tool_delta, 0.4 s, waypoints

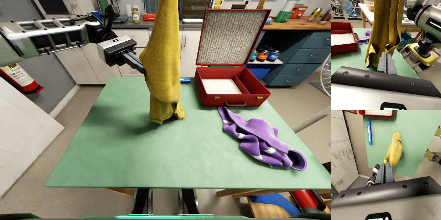R 24 -40 306, -8 97 24, 30 26 -92, 2. L -72 171 325, 78 36 -51, -54 -1 -84, 2. Base. Head 0 49. Camera 401, 0 75 66, 100 0 0

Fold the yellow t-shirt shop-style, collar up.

R503502503500501506498 L520523452516478493499 B500500500
